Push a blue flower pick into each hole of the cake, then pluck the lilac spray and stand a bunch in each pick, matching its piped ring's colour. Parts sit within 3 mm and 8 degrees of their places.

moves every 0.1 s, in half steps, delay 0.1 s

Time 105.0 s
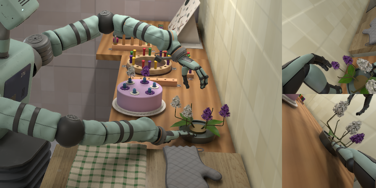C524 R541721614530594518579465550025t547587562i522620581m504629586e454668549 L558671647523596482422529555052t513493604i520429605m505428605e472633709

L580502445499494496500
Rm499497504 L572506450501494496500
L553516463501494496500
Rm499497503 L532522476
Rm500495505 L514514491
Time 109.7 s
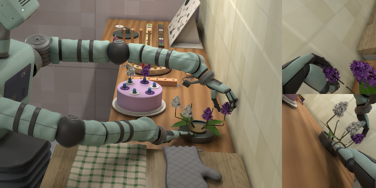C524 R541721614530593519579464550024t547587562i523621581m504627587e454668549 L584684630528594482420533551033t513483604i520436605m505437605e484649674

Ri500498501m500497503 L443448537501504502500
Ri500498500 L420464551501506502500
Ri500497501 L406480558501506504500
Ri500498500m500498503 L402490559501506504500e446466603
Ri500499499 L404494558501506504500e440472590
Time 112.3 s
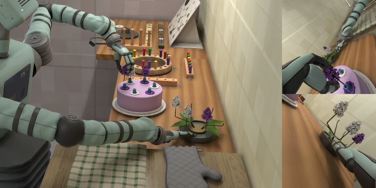C524 R541721614530593519579464550025t547587562i523622580m504628586e454669549 L491675691517597482429525566033t513483604i520437605m505438605e402632744

L504498499
Ri500498502
hold
hold
Ri500498501 L497506499499500498500t501490499i499505500
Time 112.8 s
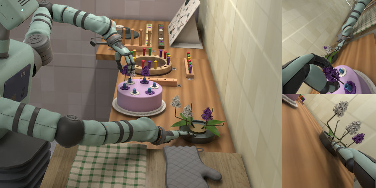C524 R541721614530593519579464550025t547587562i523621581m504629586e454669549 L492676691517597482429525566033t513483604i520437605m505438605e403632744

L497516499499500496500t500492499m500503500
L497518499t500493499i499504500
L498514501t500494499
L498510501498500501500t500495499m500503499
L498506501496500501500m500502499
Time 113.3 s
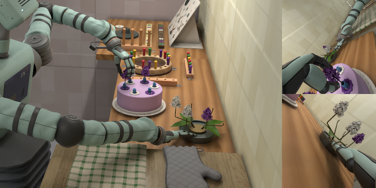C524 R541721614530593518579465550024t547587562i523619582m504629586e454669549 L492680691519596481429526566033t513483604i520437605m505437605e402633744

Ri500501500 L498506501i500504499
Rm499496504 L499506498i500503499
Ri499500501 L499502498t500495500
Ri499498502
hold
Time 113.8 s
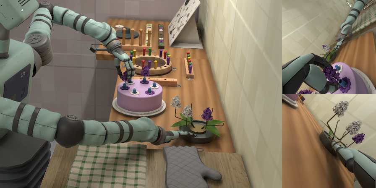C524 R541721614530594518579465550025t547587562i523621581m504629586e454669549 L492682691518596480429527565034t513484604i520437605m505437605e403633744

hold
Rm500496505 Lt501496499i500502500m500501500
Ri500498502 Lt500499500i500501500
Ri500499501m500496504 Lt500501500i500499500m500499500
Lt500501500i500499500m500499500
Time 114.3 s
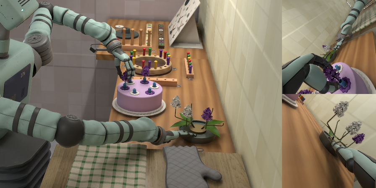C524 R541721614530593518579465550024t547587562i522620582m503629585e454669549 L492682692518596480429527565034t513484605i520437605m505437605e403633744

Ri501500501 Lt500502500i500498500m500498500
Lt500503500i500497500m500497500
Rm500496505 Lt500506500i500494500m500494500
Ri500499501 Lt500507500i500494500m500493500
Ri500499501
Rm500497504
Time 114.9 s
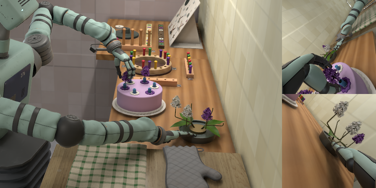C524 R541721614530593519579464550025t547587562i523621581m503629586e454669549 L492682691518596480429527565046t512490605i520431605m505431605e403633744

Ri500499501 Li500499500
Rm500497504
Ri500498502m501494507
Rm501493507
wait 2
Rm500496504 L497476499
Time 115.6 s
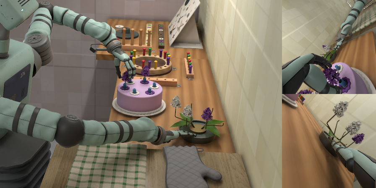C524 R541721614530593519579464550024t547587562i522620582m504628586e454669549 L492682691518596480429527565052t512493605i520429605m505429605e403633744

L496452499500498500500
Ri500500501 L499430496500492500500
Ri501500500m500497503 L507418489500486500500
Ri500499500 L529426467502480499500e535478497
L551446445502476499500e568476496
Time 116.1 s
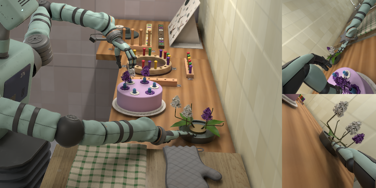C524 R541721614530593519579464550025t547587562i523622580m504628586e454669549 L493668691519596481425527561052t512493605i520429605m505429605e401631743

Ri500499501m499497503 L565470429499474498500e592480492
Ri500498502 L569492424499474498500
Ri500499501 L568506422499474498500
Ri500498502 L569514424499472498500
Ri500499500 L569518424501472497500
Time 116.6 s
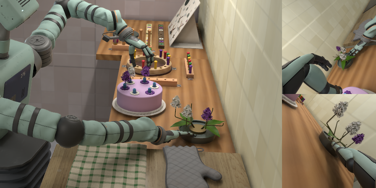C524 R541721614530593519579464550024t547587562i523621581m504627587e455669549 L508662675522597487414526544052t512493605i520429605m505429605e427627740

Ri500498501 L569518424501474497500
Ri500499500m500498502 L569518424501474497500e615516433
Ri500497501m500499502 L567520424501474497500
Ri500498500 L562522428501474497500
Rm499499502 L555524439502478499500
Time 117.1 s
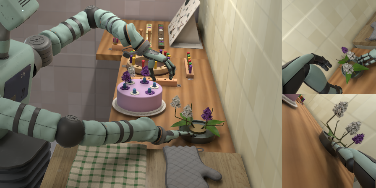C524 R541721614530593519579464550025t547587562i523621581m504628587e454669549 L529668653526596494406527519052t512493605i520429605m505429605e458632725

Ri499498500m499498502 L540528457502482499500
Ri499499501m499498502 L525530474501488497500
Ri500500502 L509520489501494497500
Ri500501501m499497504 L499506496502498499500
hold
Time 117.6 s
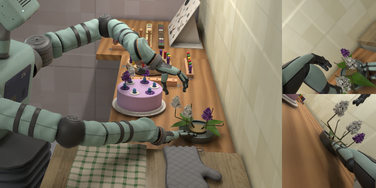C524 R541721614530594518579465550025t547587562i522619581m504630584e455669549 L540675643527596498404527506052t512493605i520429605m505429605e470636712

Rm500496505
Rm500497503 L499500498t500502499i500497500m500498500
L502514499
Rm500497503 L504530499t500502500i500498500
Rm500496505 L504538499
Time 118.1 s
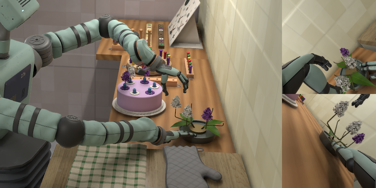C524 R541721614530594518579465550025t547587562i522620581m503630584e454669549 L540676643527596499404527506054t512494604i520427605m505427605e471637712

Ri501499501 L504540499
L501534497
Ri501499502 L501524497
Rm500496504 L499510498
hold
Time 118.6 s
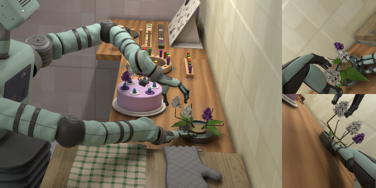C524 R541721614530594518579465550025t547587562i523621581m503630585e455669549 L541686643527596499404527506056t512495605i520426605m506427605e472642711

Ri500500501m500496504 L497498499
Ri500499501m500496504
Ri500498502 Lt500497500i500504500m500503500
Lt500492500i500509500m500508500
Ri500498503m500496504 Lt500488500i500513500m500512500
Ri500498502 Lt500489500i500512500m500512500
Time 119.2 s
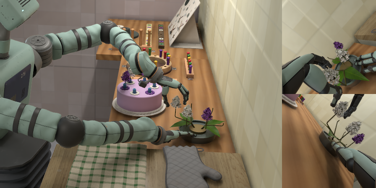C524 R541721614530593519579464550025t547587562i523622580m504628587e455669549 L541687643527596499404527506047t512491605i520432605m505431605e472642711

Ri500498502 Lt500489500i500505500m500510500
Lt500503500i500505500m500505500
Lt501499500i499501500m500499500
Rm500497504 Lt501494499i499503500m500502499
Lt501487498i499504499m500503499
Lt501487498m500505499
Rm500497504 L497494499t501486497i500507498m500507498
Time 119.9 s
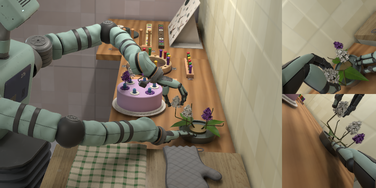C524 R541721614530593519579465550025t547587562i523620581m504629586e454669549 L541687643527596499404527506034t512487605i520441605m506440605e472642711

L499482498
Ri499499501m500497503 L498468501500498500500i499507499
L493454511500492500500
L488448525499486503500
Rm500496504 L480458553499478503500
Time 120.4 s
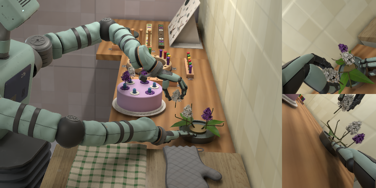C524 R541721614530594519579465550025t547587562i522620581m504629585e454669549 L540680645527596499404527502032t513485604i520441606m506441605e471639712

L472470579499470503500e467474539
L468482591498466505500e459476541
Rm500496504 L467486594498466505500
Ri500499501m500496504 L466490592499466504500
Rm500496505 L467490594499466504500
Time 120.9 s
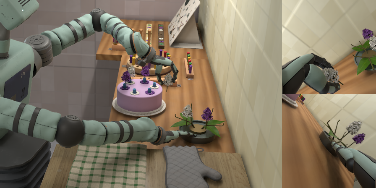C524 R541721614530594518579465550025t547587562i522621581m504628586e454669549 L533674668523597504406523474032t513485604i520441606m506441605e461633722

Rm500496505 L467490594499466504500
Ri501499501 L468490591499466504500
Rm500496505 L471496582499470504500
Rm500496504 L475502570499474503500
Ri500499501 L484510546499482503500
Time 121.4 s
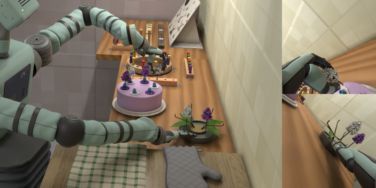C524 R541721614530594518579465550025t547587562i523620582m504629586e454668549 L525673690519598508416520449032t513485604i520441606m506441605e448630732

Rm500497504 L491518522501488502500
Ri500499502m500496504 L496514508
hold
Ri500499501m500497504
Ri500499501m500496504
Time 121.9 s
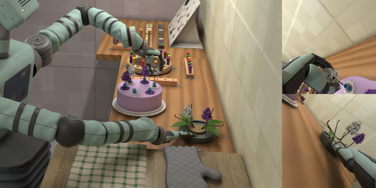C524 R541721614530594519579465550025t547587562i523621581m504629586e454669549 L523676697517598509421519441032t513485604i520441606m506441605e446631734

Ri500499500m500496504 L497498499t500488498
Ri500499501m500497503 L497506499499498496500t500490499i500506499m499505499
Rm500496504 L496516501497498492500t500491499i500505499
Ri500498502 L496518499t500492499
Ri500499502 L496514499497500499500i499504499m500504499
Rm499496504 L496510499497500497500t500492499
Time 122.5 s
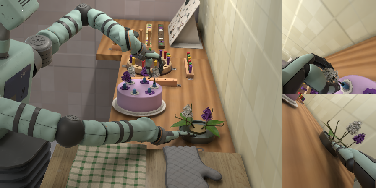C524 R541721614530594518579465550024t547587562i523620582m504628586e454669549 L523680697520598508422521440032t512486604i521441606m505441605e445631734

Ri500499501 L496508499496500495500t500493499
Rm499496504 L495506498
Rm499496505 L497506499499500498500
hold
Rm500496505
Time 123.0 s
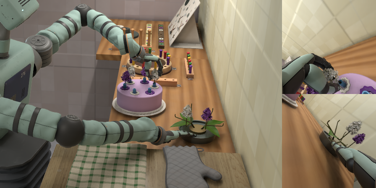C524 R541721614530594518579465550024t547587562i523620582m504628586e454669549 L523682697522597506423522440032t512486604i520441605m505441605e444632735

Rm500497504 Li500503499
hold
Ri499499501 Lt501495499m500503499
Rm499494507 Lt500498500i500501500m500501500
Rm499493507 Lt500501500i500499500m500499500
